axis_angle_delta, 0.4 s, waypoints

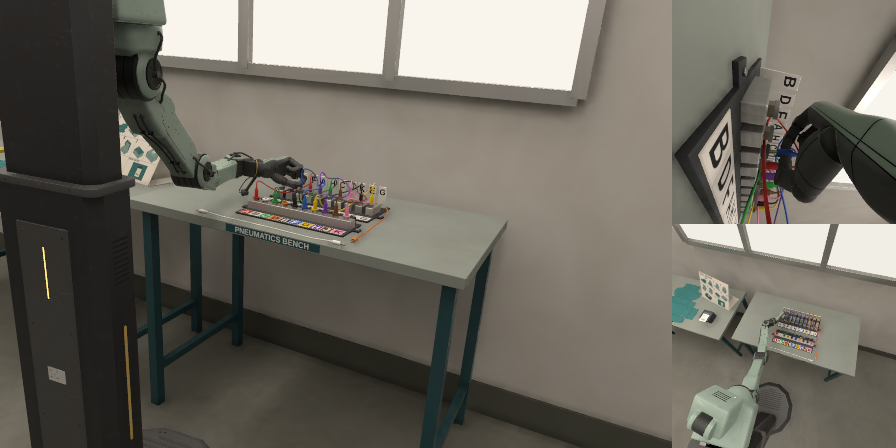R 854 -103 933, 9 -93 -35, 96 -2 29, 0, tips 20 43 128, 27 66 130, 8 54 75, -13 51 67. Base. Camera -903 -837 1400, 90 31 -31, 34 -94 7

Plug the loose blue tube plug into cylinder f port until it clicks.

position: 0.0 0.0 -0.4; rotation: 0.81 0.58 0.08 0.2; thumb: 0.5 2.3 -1.3; index: 0.3 -2.1 -1.4; middle: 0.0 -0.1 0.1; ring: 0.0 -0.1 0.1
base: 0.0 0.0 0.0
